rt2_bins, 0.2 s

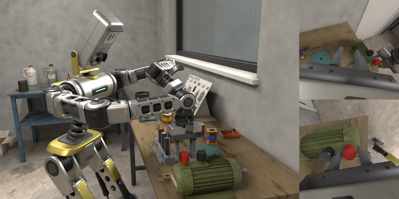R 569 -140 157, 0 0 -100, -75 -66 0, 46. L 534 50 302, 78 0 -63, 0 -100 0, 34. Base. Camera 837 -955 584, -43 87 -24, 90 43 -3

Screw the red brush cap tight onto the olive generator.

0 128 128 128 128 128 128 147 128 128 128 128 128 128 175 128 128 128
